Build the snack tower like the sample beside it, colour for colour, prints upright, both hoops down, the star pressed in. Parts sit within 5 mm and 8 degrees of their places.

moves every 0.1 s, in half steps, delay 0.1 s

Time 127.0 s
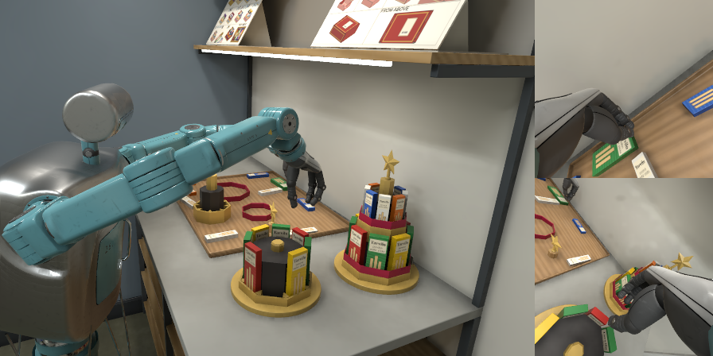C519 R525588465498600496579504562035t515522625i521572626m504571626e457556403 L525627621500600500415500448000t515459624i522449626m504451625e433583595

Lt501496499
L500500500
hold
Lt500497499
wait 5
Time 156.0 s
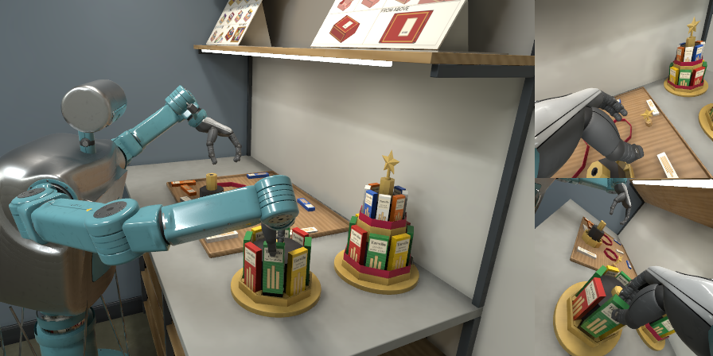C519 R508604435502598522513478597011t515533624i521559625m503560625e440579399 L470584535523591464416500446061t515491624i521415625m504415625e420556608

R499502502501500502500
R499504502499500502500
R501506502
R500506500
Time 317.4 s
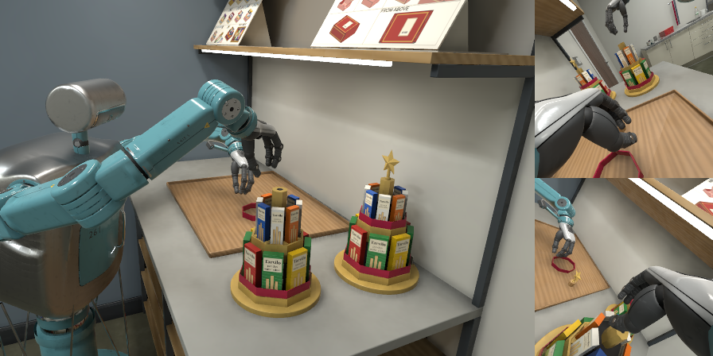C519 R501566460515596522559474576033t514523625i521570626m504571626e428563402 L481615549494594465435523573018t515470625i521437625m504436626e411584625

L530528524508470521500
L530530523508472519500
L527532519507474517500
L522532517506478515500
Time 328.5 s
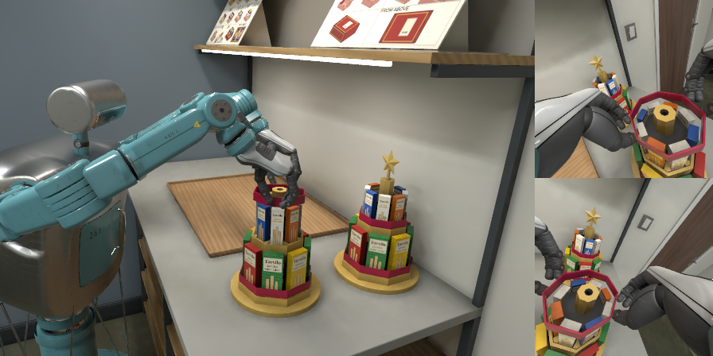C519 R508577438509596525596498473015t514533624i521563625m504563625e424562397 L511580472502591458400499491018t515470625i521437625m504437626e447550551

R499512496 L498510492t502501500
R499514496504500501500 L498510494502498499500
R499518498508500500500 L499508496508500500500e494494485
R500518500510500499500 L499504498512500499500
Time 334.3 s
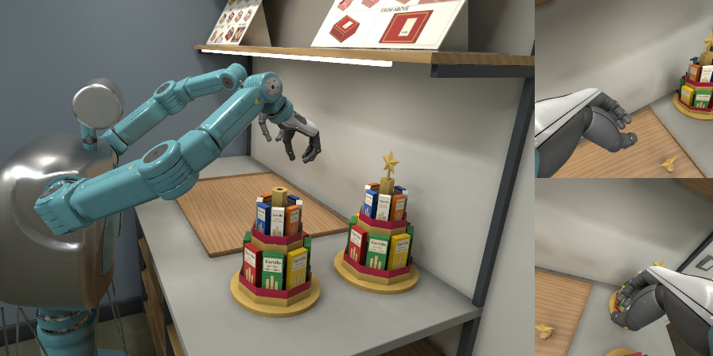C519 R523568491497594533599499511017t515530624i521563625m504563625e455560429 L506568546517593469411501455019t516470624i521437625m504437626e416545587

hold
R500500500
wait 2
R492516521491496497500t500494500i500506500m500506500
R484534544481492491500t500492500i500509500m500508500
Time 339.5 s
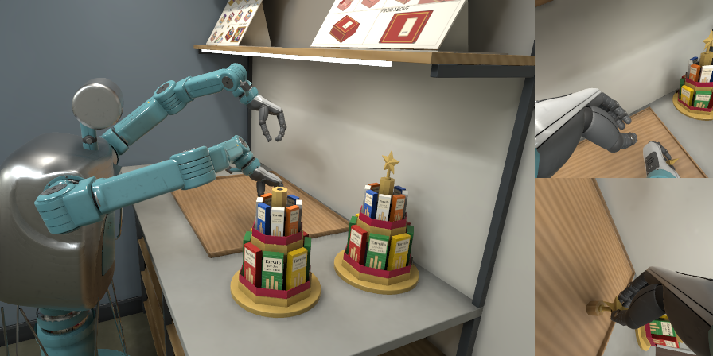C519 R508622532517591461591500542008t515531625i521554626m504555625e458571469 L507568547517593469411501454019t516470624i521437625m504437626e416545587

R501472498
R502444491t501508498i499495498
R501426468500496500500
R501418448500494500500t500509498
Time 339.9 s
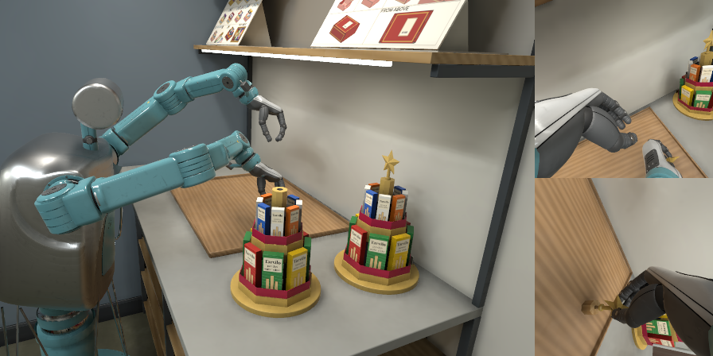C519 R508617531517591461591500542006t515534624i521556626m504554626e458569469 L507568547517593469411501454019t516470624i521437625m504437626e416545587

R502422429500492500500e496454422
R502426422500492500500
R501428418500492500500
R502430416501492502500
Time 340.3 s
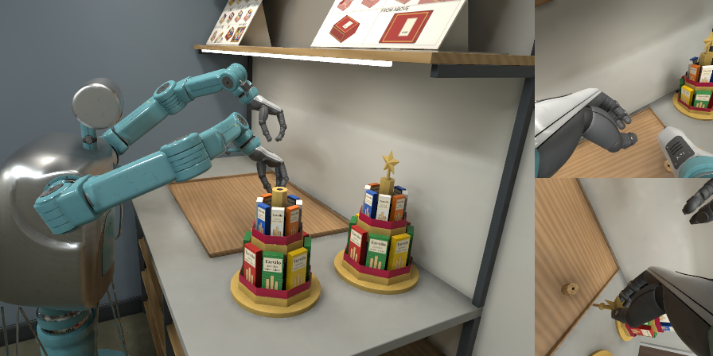C519 R508600518520591462589500546006t515534625i521556625m504554626e457560454 L506568546517593469411501455019t516470624i521437625m504437626e416545587

R502432414501492502500
R502432414500492500500
R502432416500492500500
R502432416500492500500e474484433
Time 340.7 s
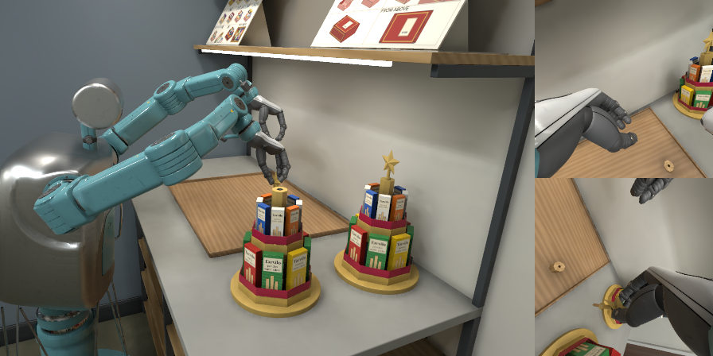C519 R509586500522591464585500552006t515534625i521556625m504554626e454556436 L507568546517593469411501455019t516470624i521437625m504437626e416545587

R504434413500490500500e474484441
R502432414498490501500t500509497m500495498e473488445
R502432414498492501500e476492453
R502434416500492500500t500510497e475492457
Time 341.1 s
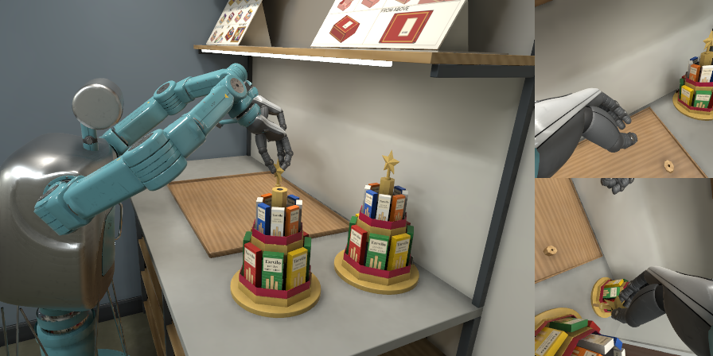C519 R509572482524591466582500558006t515534625i521556625m504554626e449554423 L507568546517593469411501455019t516470624i521437625m504437626e416545587

R503438418500492500500i500494498
R503440420500492500500t500512497m501495498
R502448429500494500500
R501462439498494501500
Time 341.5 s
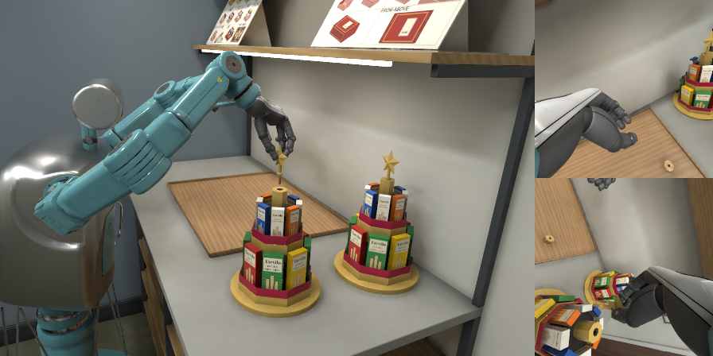C519 R509558464526591468578500563006t515534625i521555625m504554626e444552415 L507568546517593469411501455019t516470624i521437625m504437626e416546587

R500486458498496501500t500511496
R501508477
R502512491
R501506498
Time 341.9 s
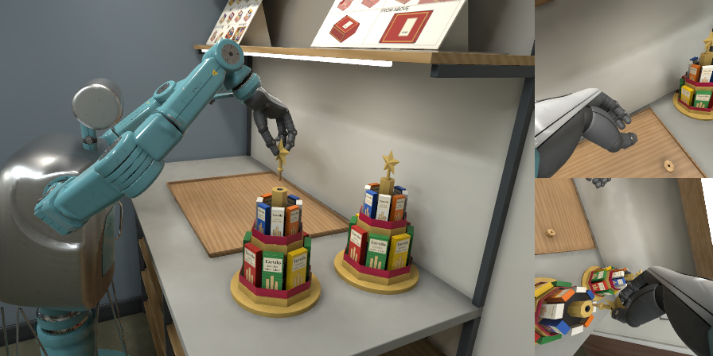C519 R510554455527591468576500565006t515534625i521556625m504554626e442553411 L506568546517593469411501454019t516470624i521437625m504437626e416546587

hold
hold
hold
R501504502495492497500
R499506504489484497500
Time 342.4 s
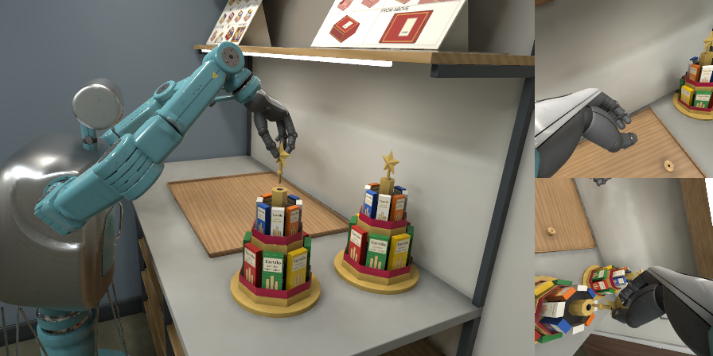C519 R510555454527591468576500565006t515534624i521556625m504554626e442554411 L507568546517593469411501454019t516470624i521437625m504437626e416546587

R499508504487482498500
R499508504487484500500
R501508502492490500500
R500508500
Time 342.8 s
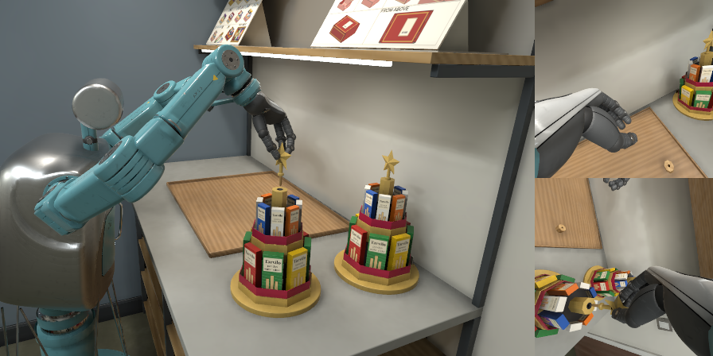C519 R510556455533587464568505573006t515534624i521556625m504554626e442554410 L507568547517593469411501454019t516470624i521437625m504437626e416546586

hold
hold
hold
R498502501
R498506501
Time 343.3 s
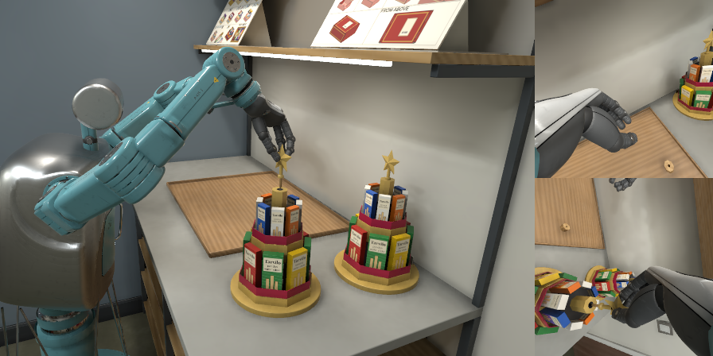C519 R510557455533587463567506574006t515534624i521556625m504554626e443555410 L507568547517593469411501454019t516470624i521437625m504437626e416546586

R498510499m500494497
R499514498e495502491
R500516500
R500518500
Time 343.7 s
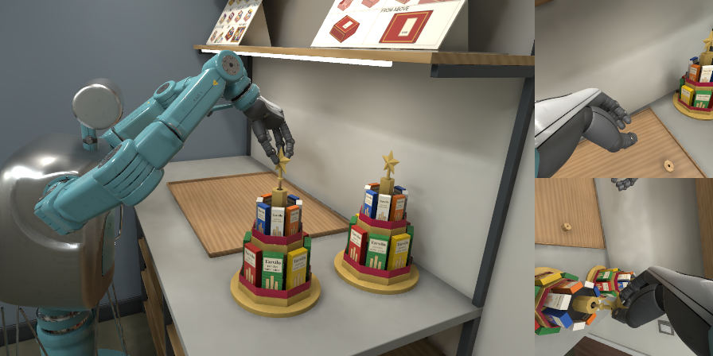C519 R510560455533587463567506574006t515534624i521556625m504554626e442556409 L507568546517593469411501454019t516470624i521437625m504437626e416546587

R500520500
R500518500
R500510500
hold
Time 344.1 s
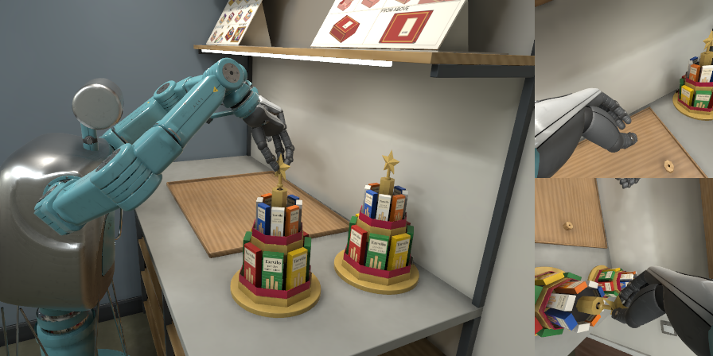C519 R510563455533587463567506574005t515534624i521556625m503554626e442557407 L507568546517593469411501454019t516470624i521437625m504437626e416546587

hold
R500504500502496501500t501515495i499491497m501493496
R500506500503494503500t502527489i498483493m501488494
R502510499t505540479i498475487m502484491
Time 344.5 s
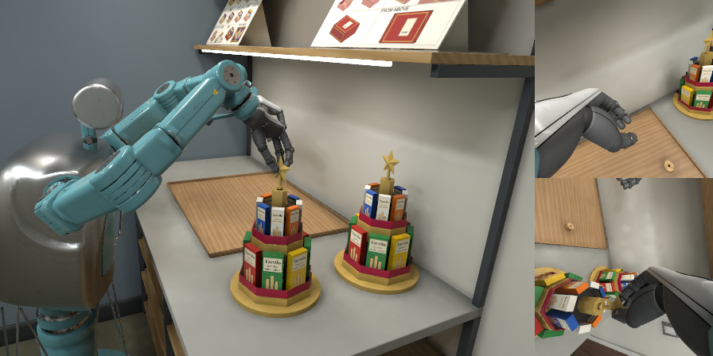C519 R509564455533587465566506575005t515534624i521555625m504554625e442558407 L507568547517593469411501454019t516470624i521437625m504437626e416546587

R500512500t505541478i499475486m502484491
R500516500i500474486m503483491
R501522498m504483490
R501528498t506540478i499474486
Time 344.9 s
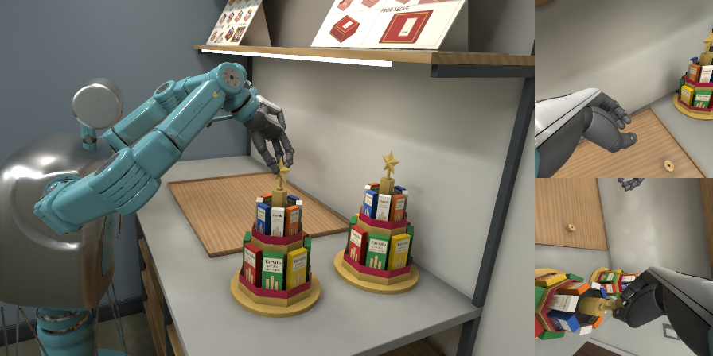C519 R509565455534588465565505576003t514535624i520554625m502553625e442559406 L506568547517593469411501454019t516470624i521437625m504437626e416545587

R503532497t507541477i499474485m503485492
R503530497
hold
R505518496
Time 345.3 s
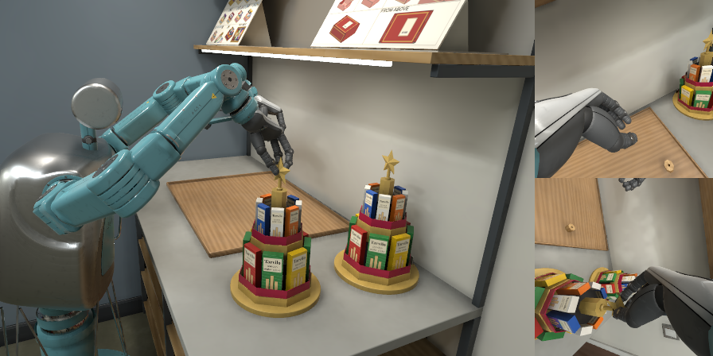C519 R509566456535587466565504576003t513535624i521554625m501553625e442560405 L506568547517593469411501454019t516470624i521437625m504437626e416545587

R505506496
R505498496
R503492497
R501492498
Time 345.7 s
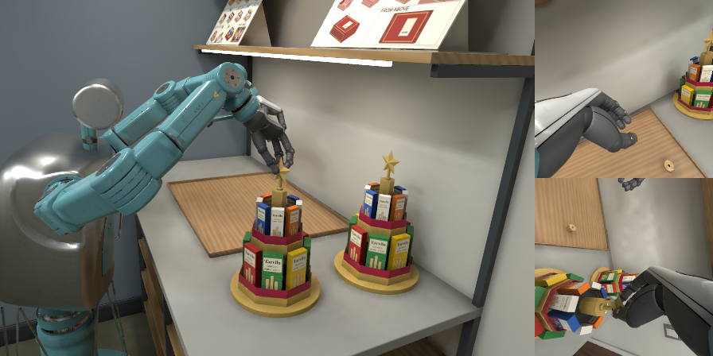C519 R509565455533588465565506576002t515536624i521554625m501552625e442559406 L507568547517593469411501454019t516470624i521437625m504437626e416546587

R500492500
hold
hold
hold
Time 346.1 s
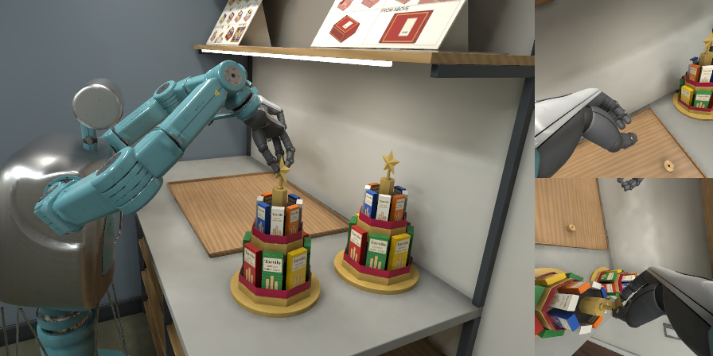C519 R510564455533588465565506576002t515536624i521554625m501552625e442559407 L507568546517593469411501454019t516470624i521437625m504437626e416545586

R500498500500506500500
R501500502500510500500
R501504502500508500500t505540477
R498506501
hold
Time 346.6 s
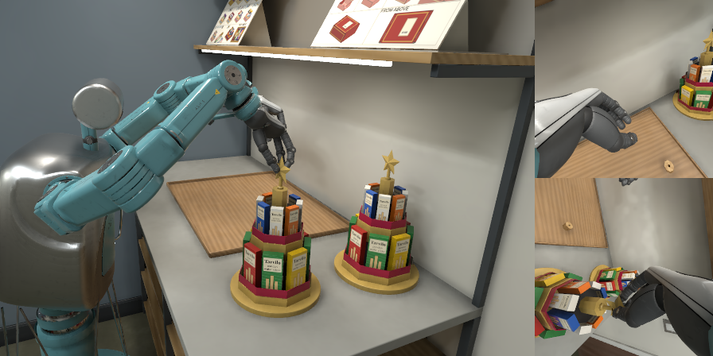C519 R510565455531588463568506573002t515536624i521554625m501552625e443558407 L507568547517593469411501454019t516470624i521437625m504437626e416545586

R500502500
hold
hold
hold
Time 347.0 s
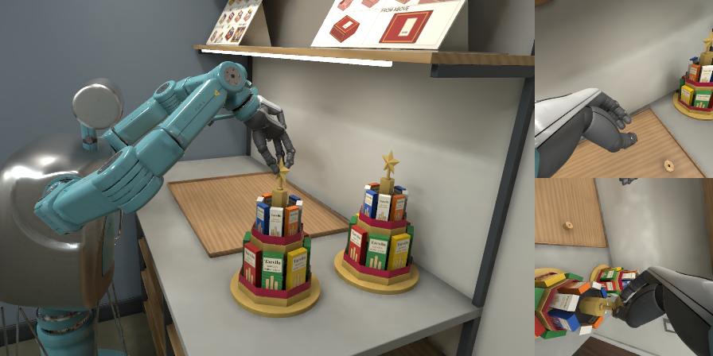C519 R510565455531588463568506573002t515536624i521554625m501552625e443558407 L506568547517593469411501454019t516470624i521437625m504437626e416545587

hold
Rt503531486i498479490m504488494
Rt501511496i499493497m502496498
Rt500499500i500501500m499500500
Rt499499500i499501500m498501500
Rt499499500i500502500m499502500
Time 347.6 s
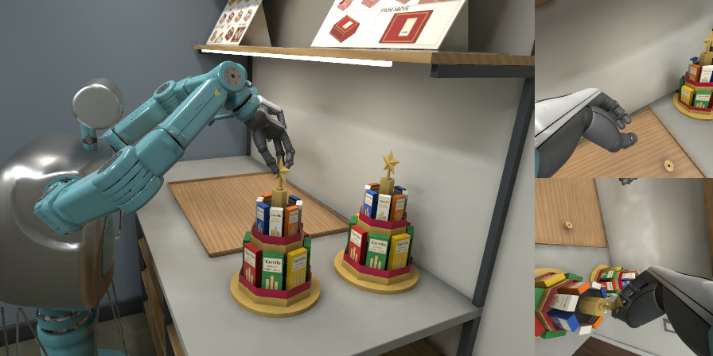C519 R510565455531588463569506573005t516534624i521555625m502553625e443558407 L506568547517593469411501454019t516470624i521437625m504437626e416545587

Rt500499499m499502499
Rt500496499i500506499m499507499
Rt500490500i500511500m499516500
Rt500485500i500516500m500518500
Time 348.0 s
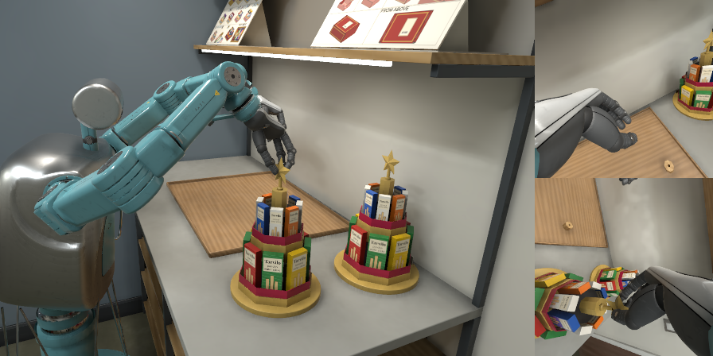C519 R510565455531588463569506573010t515532624i521558625m501556625e443558407 L507568546517593469411501454019t516470624i521437625m504437626e416546587

Rt500483501i500518501m502518501
Rt500486500i500515500m502514500
Rt500492500m503509500
Rt500497500
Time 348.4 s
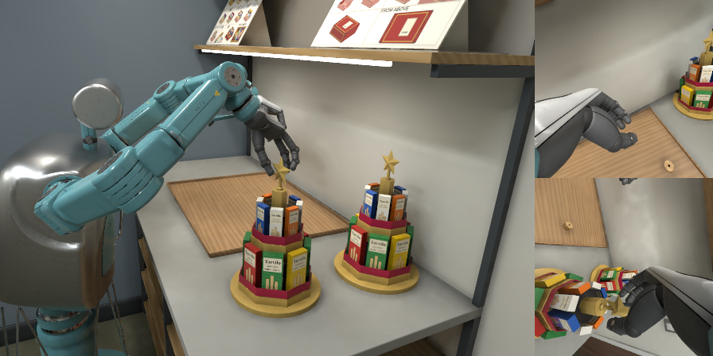C519 R510565455531588463569506573048t515515624i521578626m502577625e443558407 L507568547517593469411501454019t516470624i521437625m504437626e416545587

hold
hold
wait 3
R498496501
R493482506
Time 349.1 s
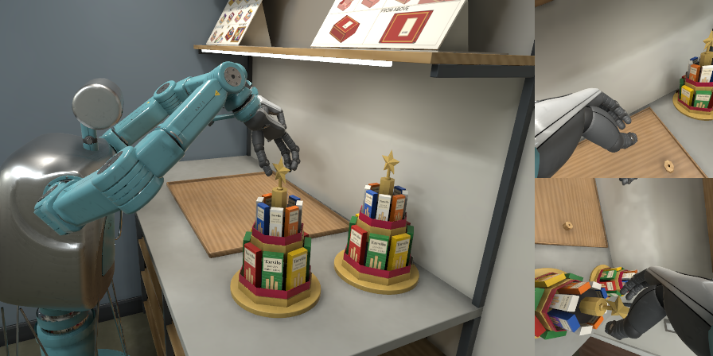C519 R510565455531588463569506573055t515512624i521582625m504582625e443558407 L507568546517593469411501454019t516470624i521437625m504437626e416545587

R487464514e494474516
R482442524
R477424528
R472414531
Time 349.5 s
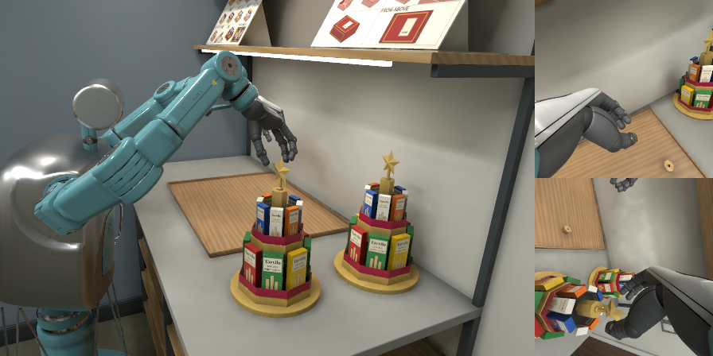C519 R507558458531588464569506573055t515512624i521582625m504582625e442554411 L507568546517594469411501454019t516470624i521437625m504437626e416546586

R472410531
R476418530
R480432525
R489462514
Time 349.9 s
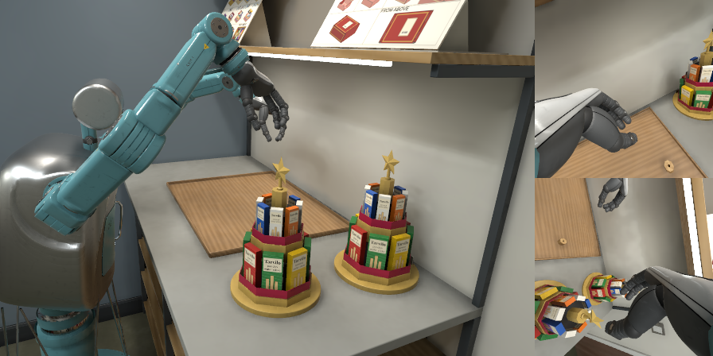C519 R502540464531588464568506573055t515512624i521582625m504582625e441543422 L506568547517593469411501454019t516470624i521437625m504437626e416546586

R497486503
R500498500
R500500500
hold
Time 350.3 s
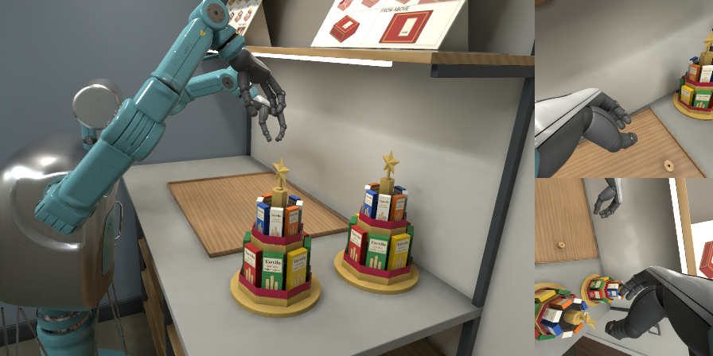C519 R500535466531588463569506573055t515512624i521582625m504582625e440540427 L507568546517594469411501454019t516470624i521437625m504437626e416546586

hold
hold
hold
hold
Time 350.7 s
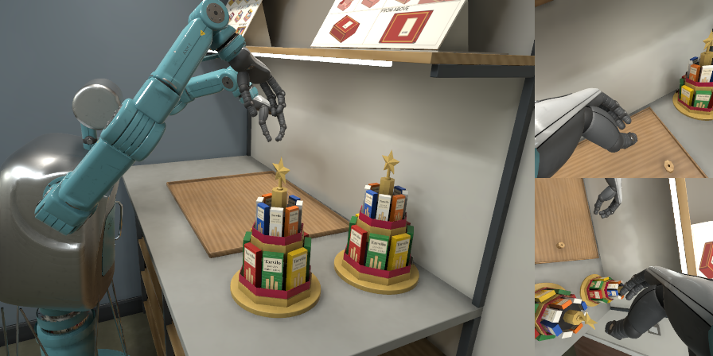C519 R500535466531588463569506573055t515512624i521582625m504582625e440540426 L507568546517593469411501454019t516470624i521437625m504437626e416546586

hold
hold
hold
hold
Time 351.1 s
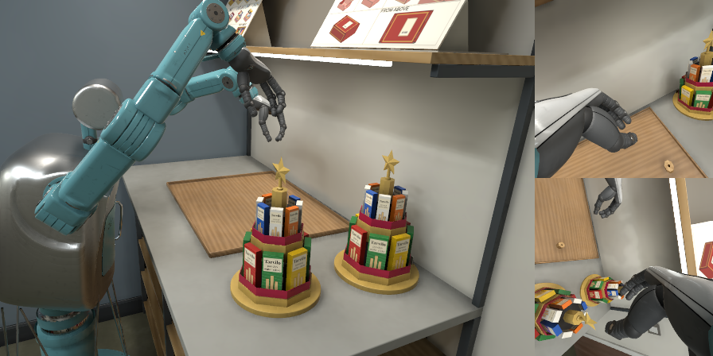C519 R500535466531588463569506573055t515512624i521582625m504582625e440540426 L507568546517593469411501454019t516470624i521437625m504437626e416546586

done
